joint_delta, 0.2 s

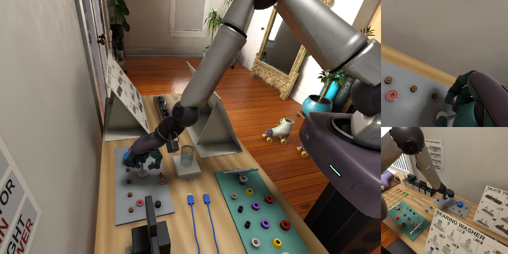R joints 35 61 25 101 17 -16 -46, 589 -93 75, 2 0 -100, 100 -1 2, 12, tips 17 28 107, 17 66 108, 6 44 75, -10 40 66, -22 39 60. Torso joints 803. Base. Camera 497 379 562, -7 -83 -56, -100 3 8

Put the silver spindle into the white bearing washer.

R454420446512590531527501t500500500i500500500m500500500r500499500l500499500 B500500500
